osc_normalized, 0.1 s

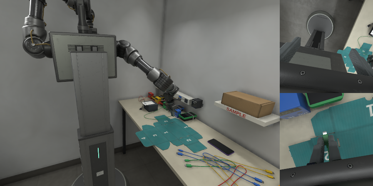R -52 -678 68, -1 -31 -95, -100 5 0, 11. L 258 -56 640, 0 0 -100, 0 -100 0, 110. Base. Camera -950 96 653, 85 -42 -32, -43 -90 3

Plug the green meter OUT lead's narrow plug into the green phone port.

[-0.006, -0.040, -0.022, 0.000, 0.000, 0.000, 1.00, 0.000, 0.000, 0.000, 0.000, 0.000, 0.000, -1.00, 0.000, 0.000, 0.000]
